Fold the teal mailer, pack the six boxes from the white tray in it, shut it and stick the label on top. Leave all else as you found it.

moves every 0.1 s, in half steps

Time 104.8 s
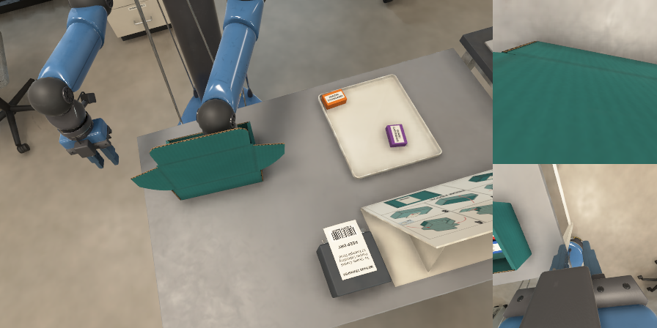C564 R393676337503599486402500479028e388627425 L469695341500600501402500479058e487621417

L498504499498500499508
L499500502
hold
L500494500
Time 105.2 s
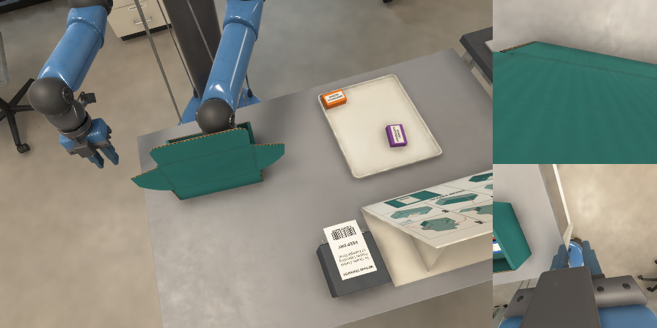C564 R393676337503599486402500479028e388627425 L469695341500600500402500479066e487621417

L500468500
L501438503
L513422510
L529420519500498500510
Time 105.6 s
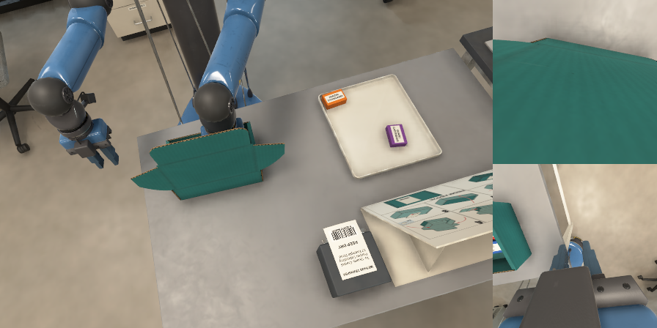C564 R393676337504599486402501479028e388627425 L470681342500600500402500479066e487622420

L550446536
L574480551502496501500
L584496557
L586498558501496498500
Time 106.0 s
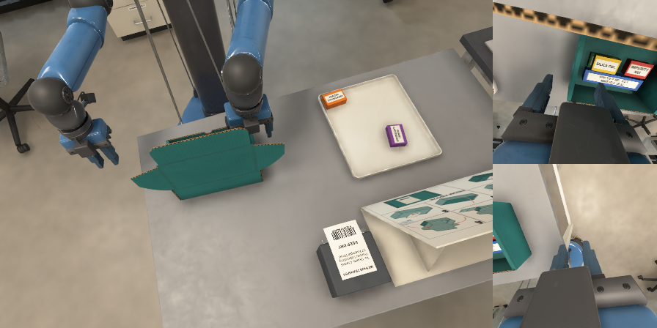C564 R393676337504599486402501479028e388627425 L486676353499600500403499477076e492625431

L584500557501494498500
L581502558
L581504558501496498500
L584506557501496498500
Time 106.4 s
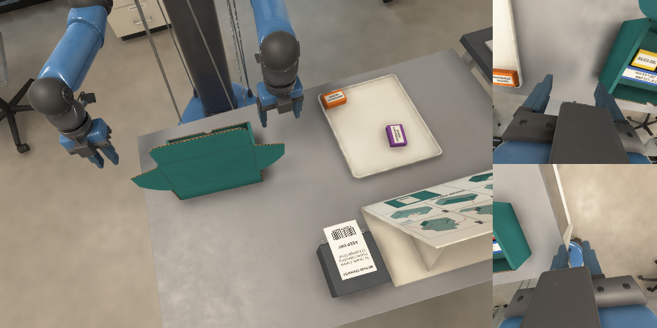C564 R393676337504599486402501479028e388627425 L504677366500600500404500473076e495627443

L584508557500496500500
L584508557500496500500
L584508557501496498500
L584508557501496498500
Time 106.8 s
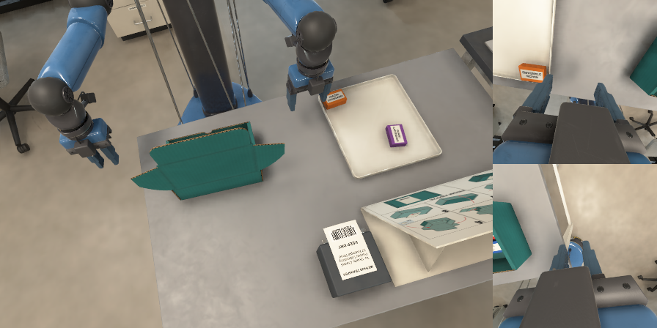C564 R393676337504599486402500479028e388627425 L522678378499600500404499471076e493627452

L584510557501496498500
L582510557501496498500
L574508551501496498500
L563506541
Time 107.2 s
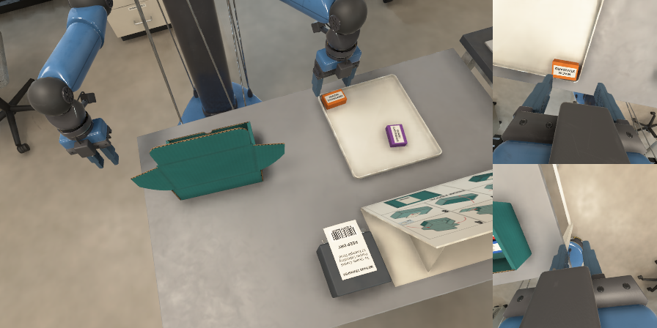C564 R393676337504599486402501479028e388627425 L539680390499600500405499468076e491627453

L538504523501498498500
L514502508
hold
hold
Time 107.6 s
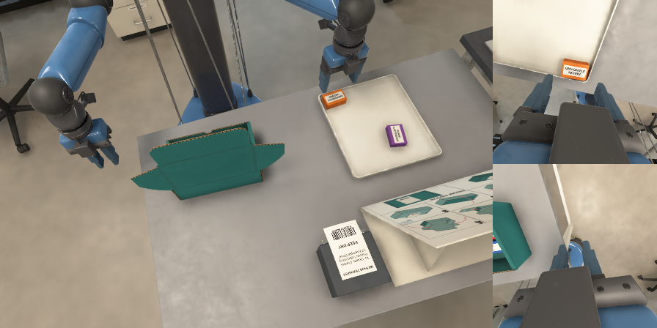C564 R393676337503599486402500479028e388627425 L542681392500600500406500467076e490627453

hold
hold
L501532498
L502562496
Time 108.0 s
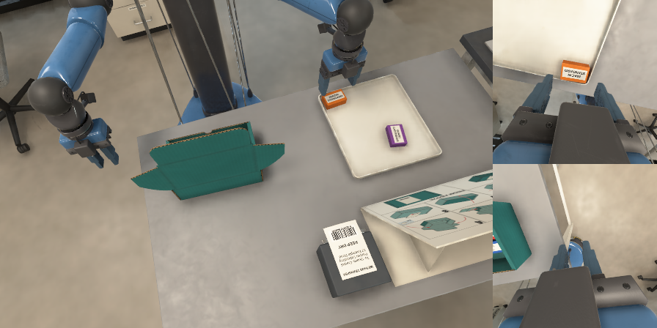C564 R393676337503599486402500479028e388627425 L542686392500600500406500467076e490627453

L502570496
L501562498
L500540500
L500516500
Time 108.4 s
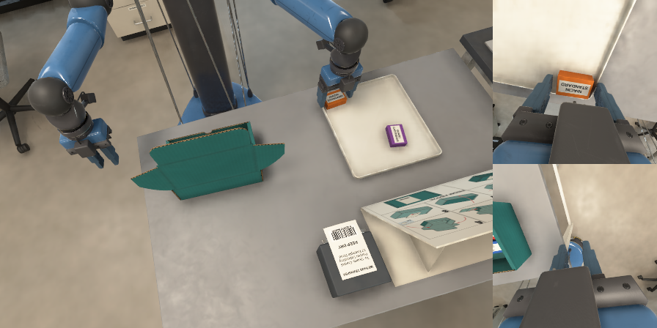C564 R393676337503599486402500479028e388627425 L542697391500600500406500467076e491627452

hold
hold
L499500502500502500477
hold
hold
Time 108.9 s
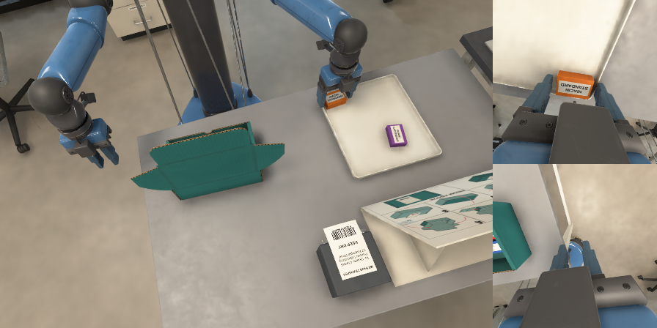C564 R393676337503599486402500479028e388627425 L542697392500600500405500468076e491627452

hold
L500498500
hold
L500494500
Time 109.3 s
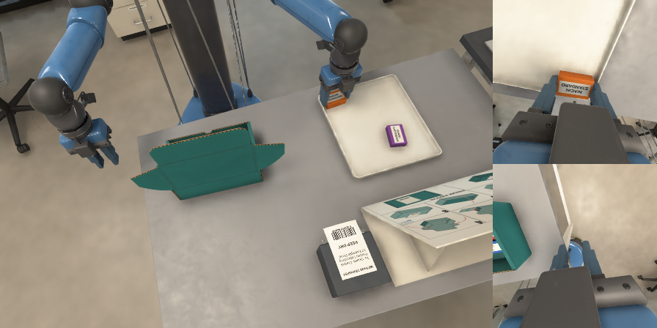C564 R393676337503599486402500479028e388627425 L542697392500600500405500468058e491627452

L494468495500500500493
L484440486500500500504
L463438466
L440450447
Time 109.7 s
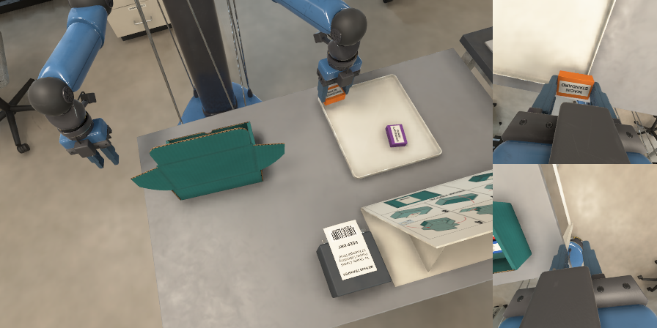C564 R393676337503599486402500479028e388627425 L538687388500600500405500468058e491627453

L428460437500502500500
L423468433500504500500
L424472431499504502500
L424472431499504502500
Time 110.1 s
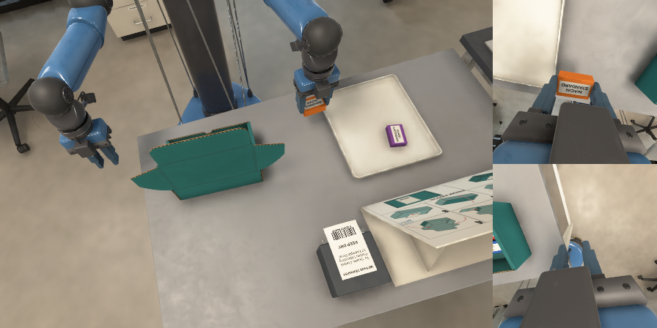C564 R393676337503599486402500479028e388627425 L522679373501600500405501470058e494627448

L422470430499504502500
L420472434501504503500
L415478440501504503500
L407484447499504502500
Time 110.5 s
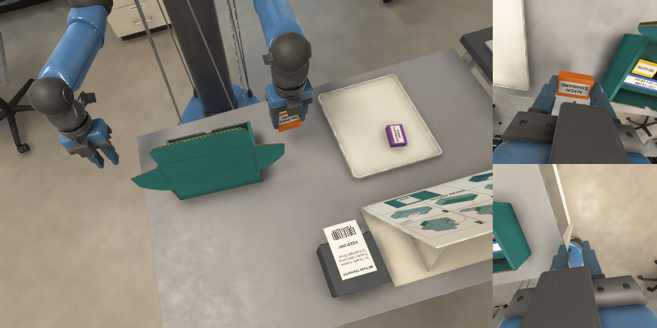C564 R393676337503599486402500479028e388627425 L504674359500600501404501473058e495626437

L402490458499504502500
L398496468499504502500
L396500473500504500500
L395500475500504500500
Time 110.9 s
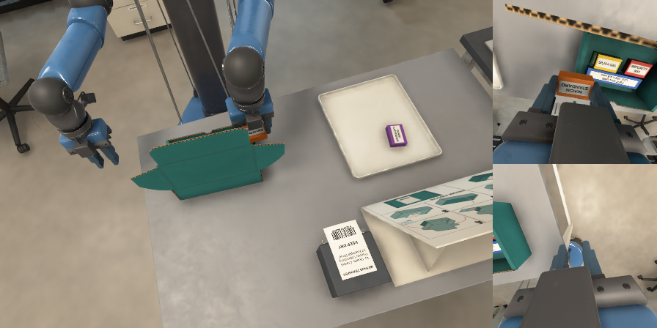C564 R393676337503599486402500479028e388627425 L483672351501600501403501476058e492625429

L396500473499504502500
L397500471499504502500
L398502468499504502500
L403504461
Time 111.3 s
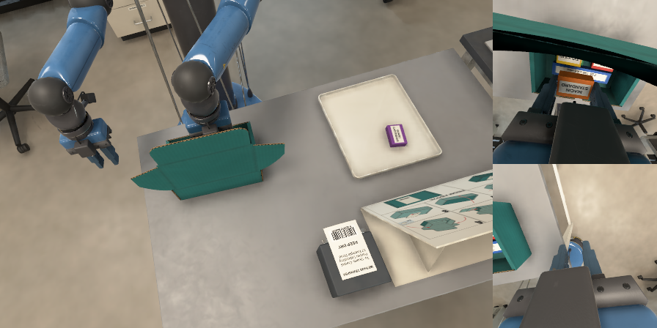C564 R393676337503599486402500479028e388627425 L460673345501600500402501479058e485622420

L420510453
L441512451
L468508468
L490502489
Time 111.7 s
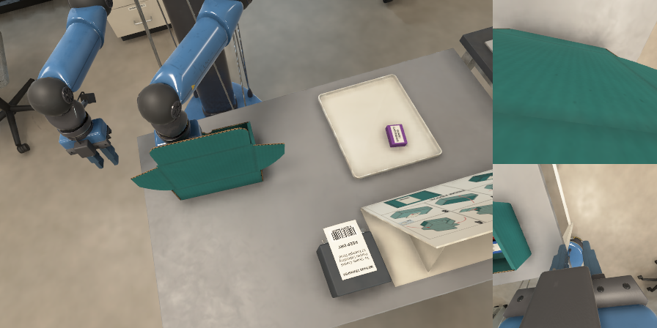C564 R392676337503599486402500479028e388627425 L447675336500600500402501479058e478616409

hold
hold
L501534503500502500500
L500570500
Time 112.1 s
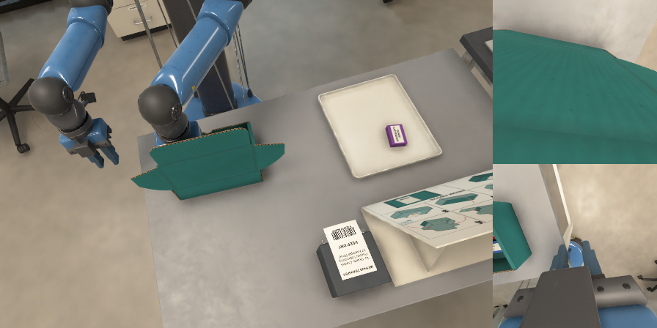C564 R393676337503599486402500479028e388627425 L447678336500600500402500479058e478616409

L500574500
L501560498
L500538500
L500514500500500500510
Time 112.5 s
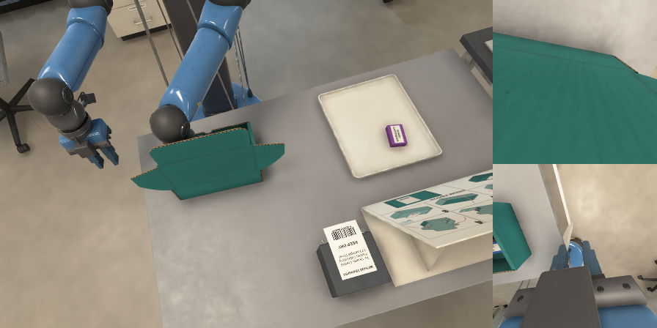C564 R393676337503599486402500479028e388627425 L447691335500600500402500480058e477615407

L499502502500500500508
hold
L500500500
L500494500
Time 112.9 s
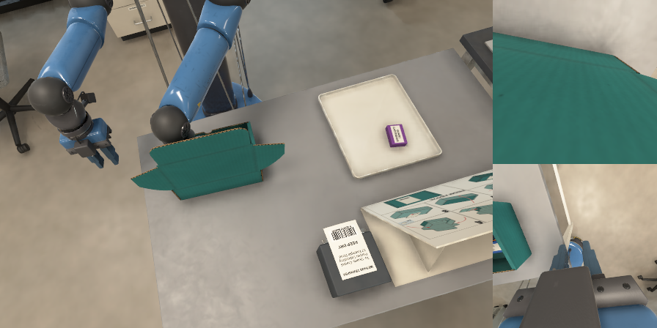C564 R393676337503599486402500479028e388627425 L447692336500600500402500480066e477615407

L502464501
L507436503
L534432513
L564444524500502500490
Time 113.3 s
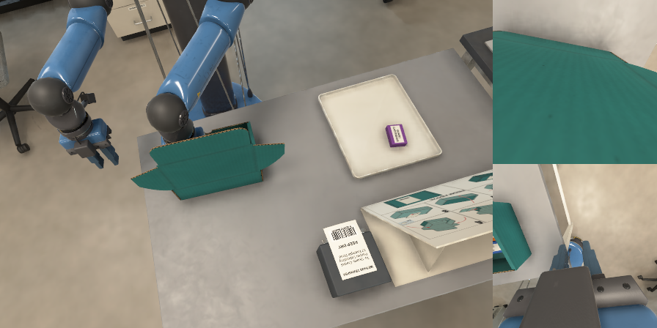C564 R393676337504599486402501479028e388627425 L450681337500600500402500480066e479617411

L586468532
L598490535500504500500
L604500538
L603500540501502498500
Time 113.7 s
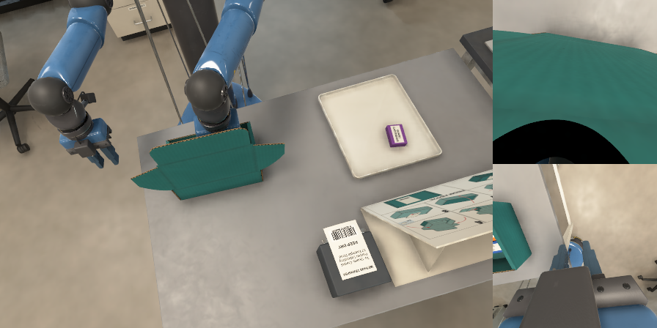C564 R393676337504599486402501479028e388627425 L470676344499600499402499482056e488623422

L603500540501504498500
L604500538501504498500
L604500538
L605500534501502498500
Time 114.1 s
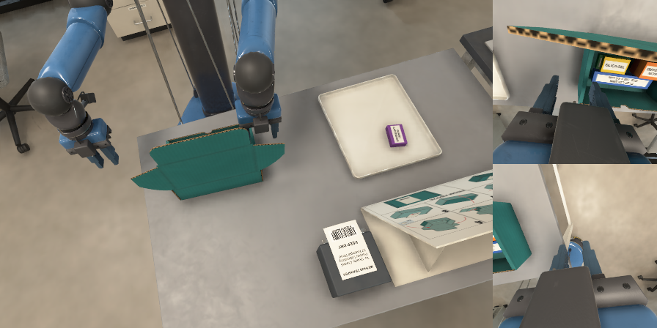C564 R393676337504599486402501479028e388627425 L492676353500600500401500484056e494625432

L606504523501504498500
L607508515501504498500
L609508507501504498500
L610508503
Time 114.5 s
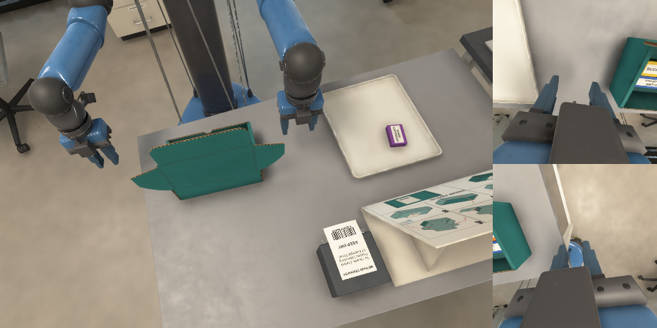C564 R393676337504599486402501479028e388627425 L516677357500600500401500487056e497626434

L611510502501502498500
L611510502500504500500
L611508502
L610508503501504498500
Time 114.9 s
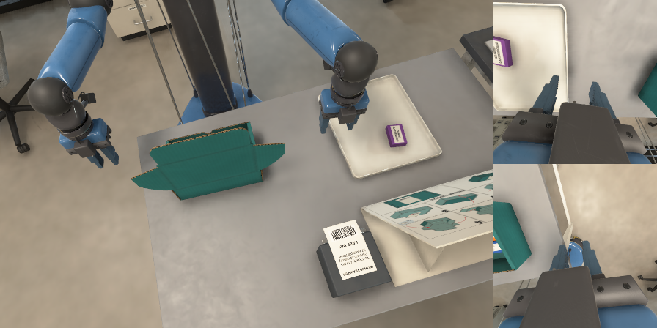C564 R393676337504599486402501479028e388627425 L540680357499600500401499489056e504624429

L610510503
L609510501499502497500
L609508501499504497500
L608508503
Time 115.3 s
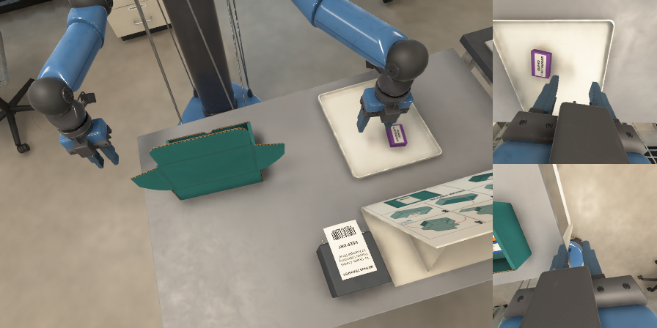C564 R393676337504599486402501479028e388627425 L563682358500600500400500492056e515620421

L599508503500502500500
L582506502500502500500
L548502500
L515498500
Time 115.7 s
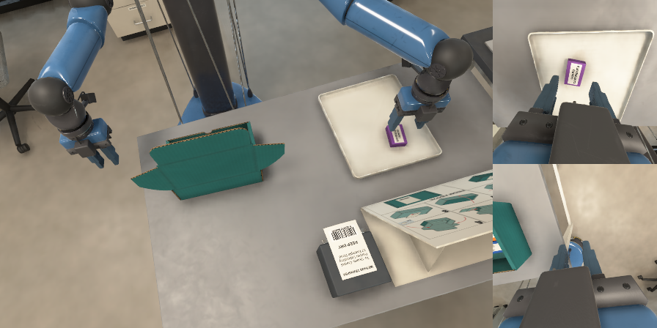C564 R393676337503599486402500479028e388627425 L581683359499600500400499494056e526614416

hold
hold
hold
hold
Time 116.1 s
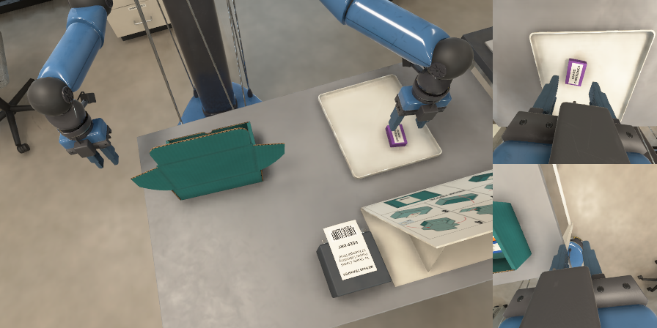C564 R392676337504599486402501479028e388627425 L581683359500600500400500494056e526614416

L499534502500502500500
L497564503
L497570503
L497562501
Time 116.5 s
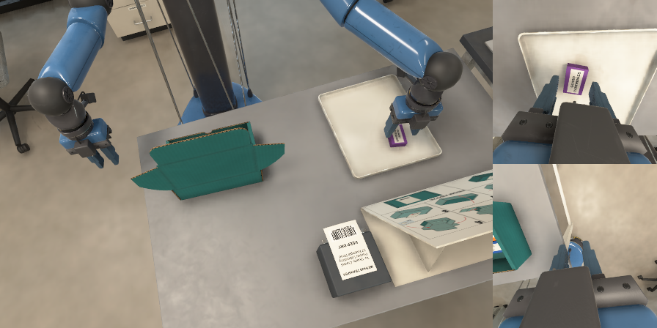C564 R393676337503599486402500479028e388627425 L580694359500600500400500494056e527613414

L499540502
L500514500
L500502500
hold
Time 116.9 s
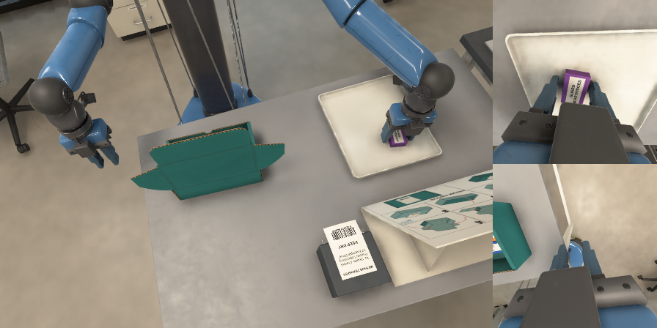C564 R393676337503599486402500479028e388627425 L580699359500600500400500494056e529612413

L499500502
L499500502500500500477
L500500500
hold
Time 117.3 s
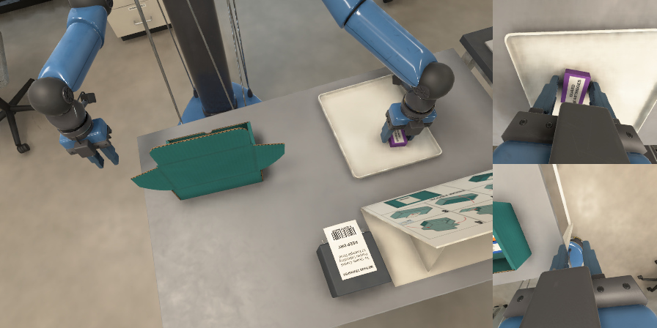C564 R393676337503599486402500479028e388627425 L580699359500600500400500494056e528612413

hold
hold
hold
L497494501
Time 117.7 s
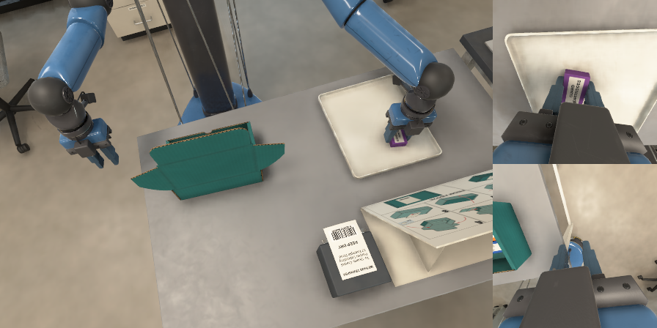C564 R393676337503599486402500479028e388627425 L580699359500600500400500494039e529612413

L491468500
L478440499500500500493
L445440500500500500504
L415456499500498500500
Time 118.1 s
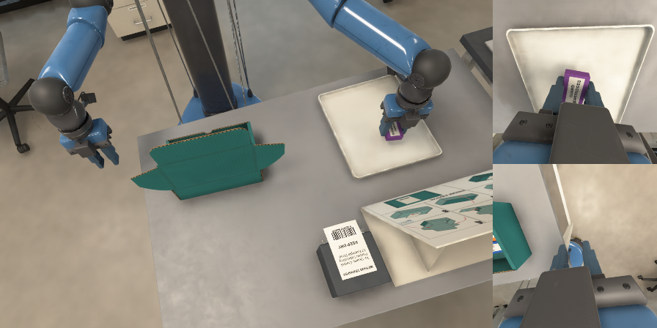C564 R393676337503599486402500479028e388627425 L572689359500600500400500494038e522617418

L398470498500496500500
L393476498500496500500
L393480498502496501500
L393482498501494503500
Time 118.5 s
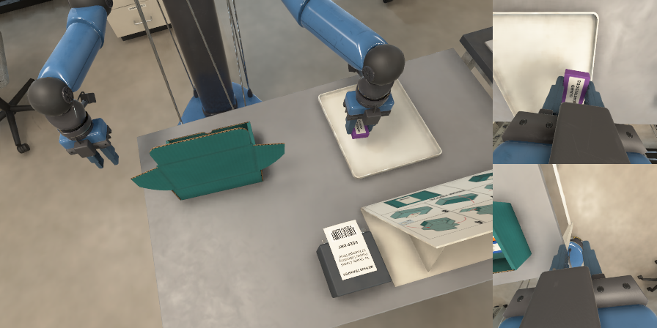C564 R393676337503599486402500479028e388627425 L549683358501600500400501491038e508623426

L393482498499494502500
L392480497499496502500
L392480496502496501500
L392480497502494501500
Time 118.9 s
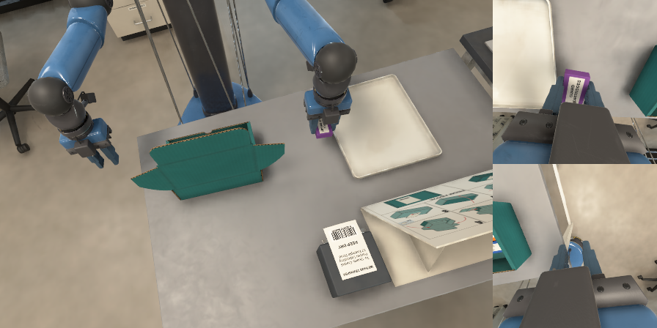C564 R393676337503599486402500479028e388627425 L525679357501600500401501487038e500625432

L393482498499494502500
L392482496499496502500
L395484490501496503500
L394488483499494502500
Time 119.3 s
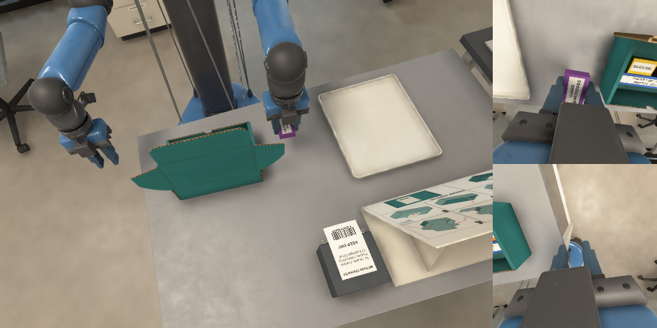C564 R393676337503599486402500479028e388627425 L502675356501600500401501483038e496626435

L394494477499494502500
L395500470
L398502463502496501500
L402504458500496500500
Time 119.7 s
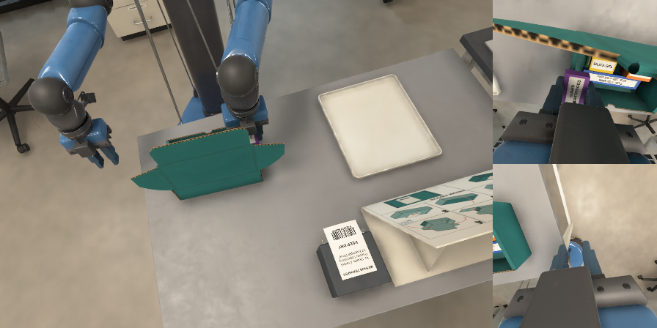C564 R393676337503599486402500479028e388627425 L480675349501600501402501480038e492625428

L416510453499498502500
L436514452
L464508468
hold
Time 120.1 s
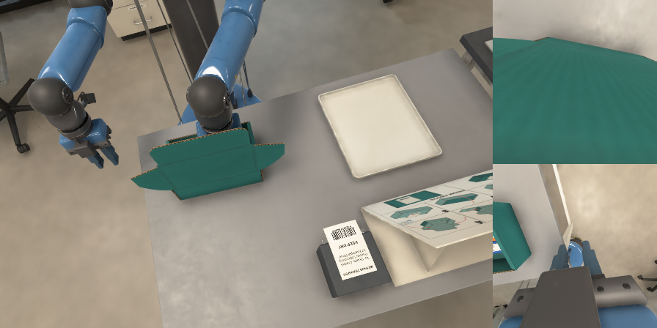C564 R393676337503599486402500479028e388627425 L468678341500600501402500480038e487621418

hold
hold
hold
L501528498
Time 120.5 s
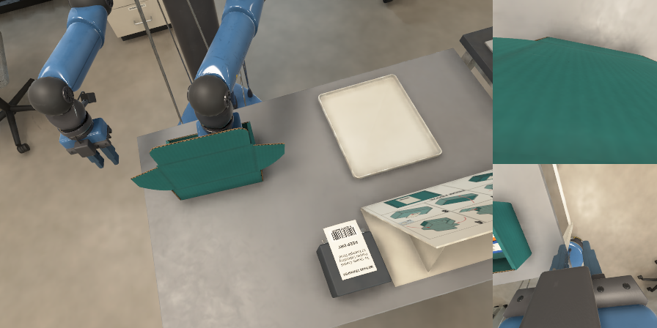C564 R393676337503599486402500479028e388627425 L469678341500600500402500480038e487621418

L499556497
L500560500
L500550500
L499530502
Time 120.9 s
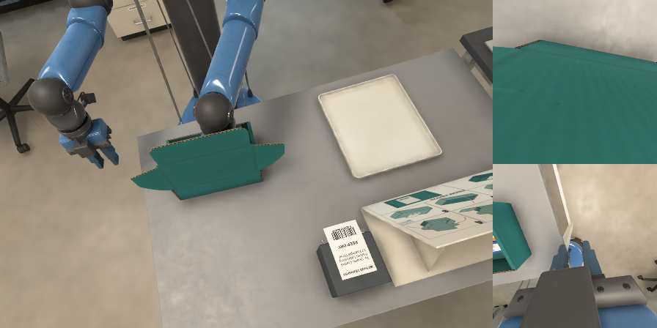C564 R393676337503599486402500479028e388627425 L469690341500600501402500480038e487621418

L499512502498500499510
L499504502500500500507
L500500500
hold
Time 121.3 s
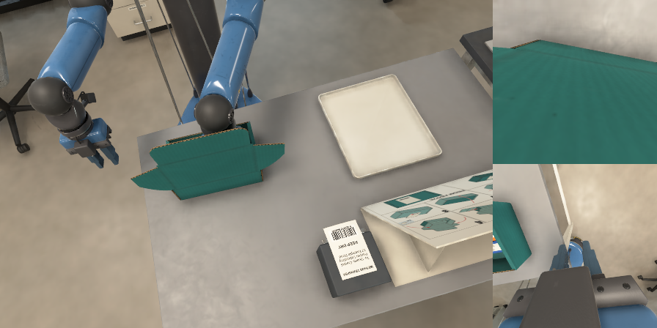C564 R393676337503599486402500479028e388627425 L469691341500600501402500480045e487621417

L502494501
L504464502
R501498498500498500500 L508434506
R505494494500486500500 L528430517500502500500
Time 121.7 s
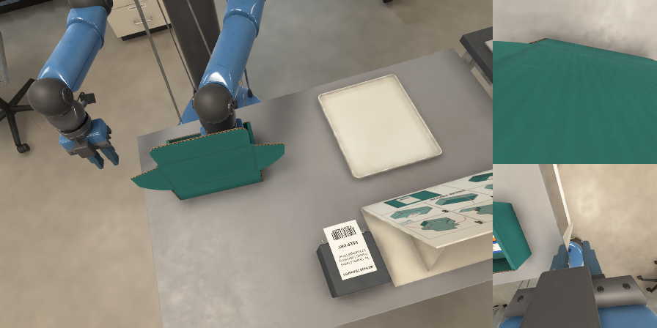C564 R393676337504599486403500477028e388627424 L470682342500600500402500480045e487622419

R510490487500472500500 L549440527500508500483
R513488482500468500500 L553462528497520501500
R512488479500466500500 L544482524497530503500
R511488481500466500500 L540492522497536501500
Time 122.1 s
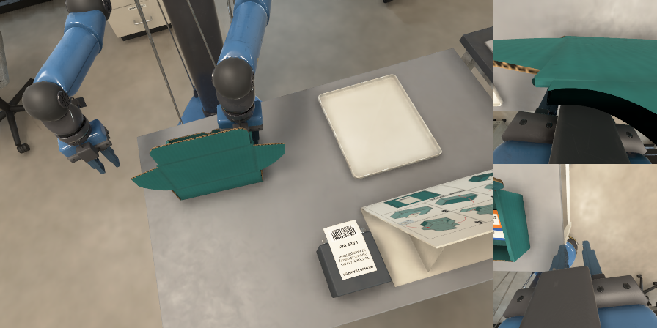C564 R395674333507599488412501453028e389626420 L480675347498600498400498497041e491624427

R511488481500466500500 L539494520497536501500
R511488481499466497500 L539494522497536503500
R513488482499466497500 L539492522497536503500
R513488482500466500500 L539494522497536501500
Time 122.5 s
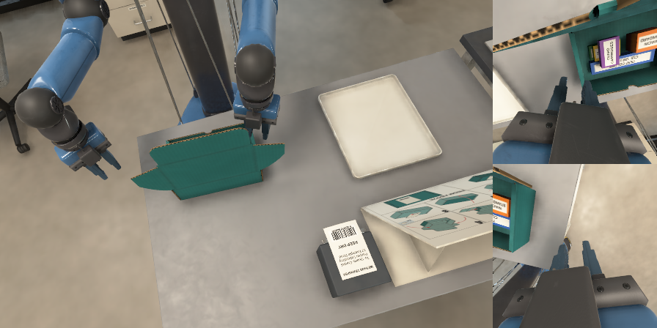C564 R398671329511599490427501432028e389626414 L489673352496600496403497525028e493625433

R511488481500466500500 L539494520497536501500
R511488481500466500500 L541492516497536503500
R510490483500466500500 L542490510497536503500
R512488483499466497500 L541488501497536503500
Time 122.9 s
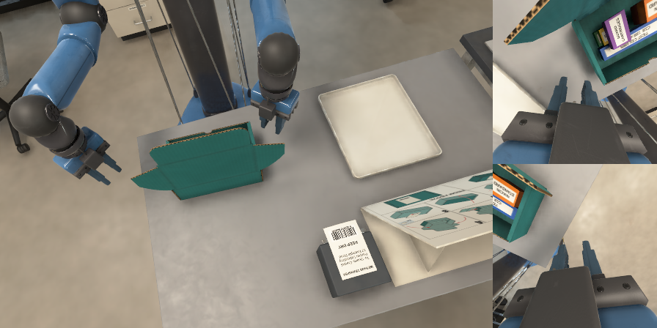C564 R400669324513599493447501415028e389625408 L498671355492600495414496551028e495626436

R513488482499468497500 L539486491497536501500
R511488481500468500500 L535484481497536501500
R511488481500466500500 L532484473497536503500
R510490483501466498500 L528484467497536503500
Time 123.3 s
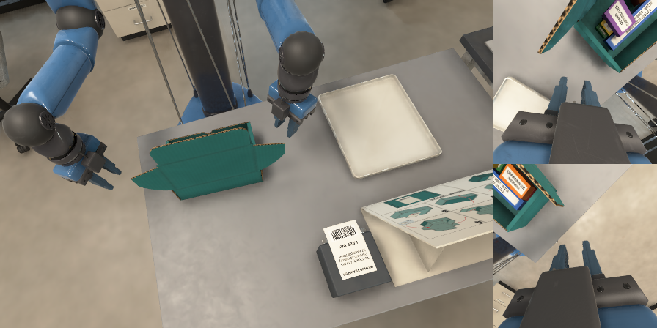C564 R403666320516599497471501404028e390623402 L506668350489599495431496573028e497625431

R510488483499466497500 L526484466495536502500
R510488483498466499500 L524484465495536502500
R510488483500466500500 L524484467497536501500
R510488483500468500500 L525484468497536501500
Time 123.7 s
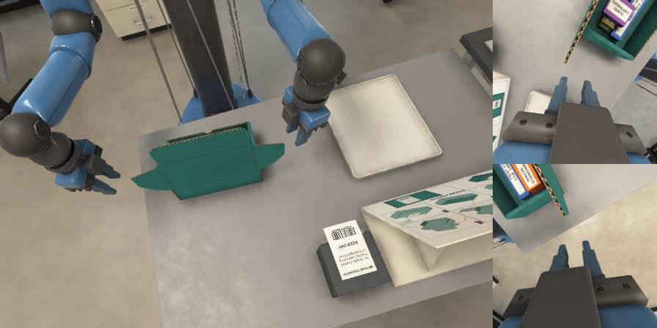C564 R405664316517599501496501400028e390621395 L511664343486599496454497589028e500623422

R510488483500468500500 L524484467497536503500
R511488481500466500500 L524484465497536503500
R510488483499468497500 L523486469495534502500
R504494491499480497500 L514492482497520501500
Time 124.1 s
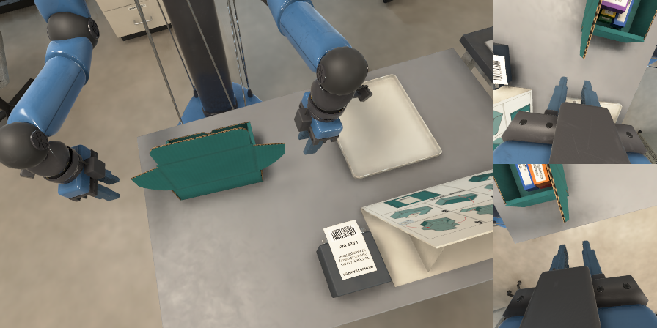C564 R407661312517598504520501402028e391618389 L516662336483598497479499598028e504619413

R501496498500494500500 L504496495
hold
L499498502
hold
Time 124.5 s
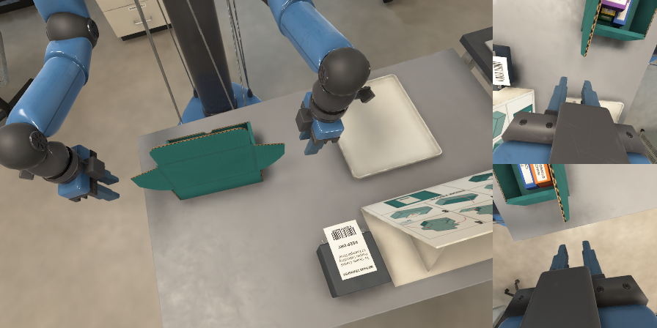C564 R407661313517598505521501402028e391618388 L516661336483599497479499598028e505619412

hold
R522502505498500499500 L477500496497500501500
R544500513496500500500 L454500495496500500500
R558498517496500500500 L440500493496500498500
